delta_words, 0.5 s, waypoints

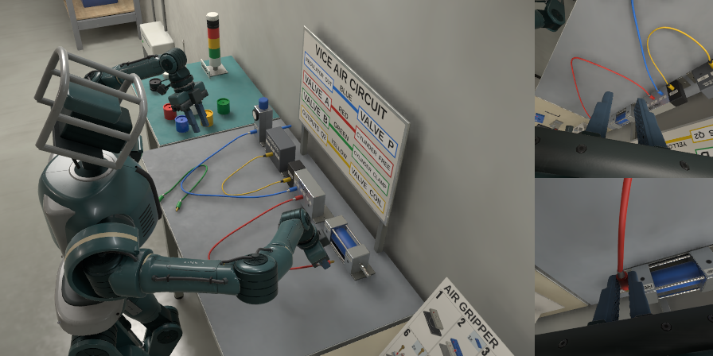R 173 1163 994, 43 89 14, -30 0 95, 13. L -188 965 1355, 34 91 -25, 61 0 79, 30. Base. Camera 1269, 1 65 76, 100 -1 0

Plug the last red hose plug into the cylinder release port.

R right 32 down 27 near 13 ccw 5 close 12 L right 0 B500500500
